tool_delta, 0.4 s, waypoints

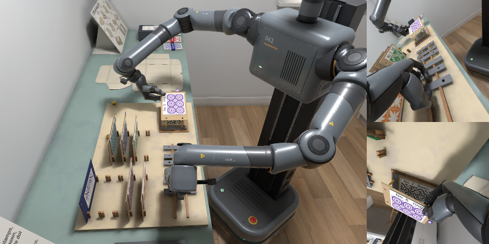R -72 708 1015, 97 10 -22, -6 98 17, 0, tips 17 39 123, 24 54 125, 6 54 124, -14 43 56. L 9 779 552, 0 100 0, 26 0 -97, 13, tips 17 -26 108, 26 -67 109, 6 -43 75, -13 -40 67. Base. Camera 814, 2 65 76, 100 -3 0

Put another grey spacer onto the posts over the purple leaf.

R503513501500502502500t504525489i499484493m500489494r500500500 L501499516500500501501t500500500i500500500m500500500r500500499 B500500500
